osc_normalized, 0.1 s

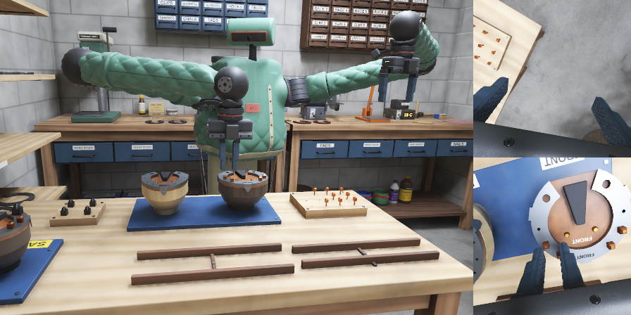R 699 -403 967, -1 -1 -100, 27 96 -1, 20. L 734 147 1141, 0 0 -100, 0 100 0, 110. Base. Camera 1478 -758 1198, -87 42 -24, 43 90 2

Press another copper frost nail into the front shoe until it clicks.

[0.050, 0.135, 0.013, 0.000, 0.000, 0.000, 0.65, 0.002, 0.004, -0.002, 0.000, 0.000, 0.000, -1.00, 0.000, 0.000, 0.000]
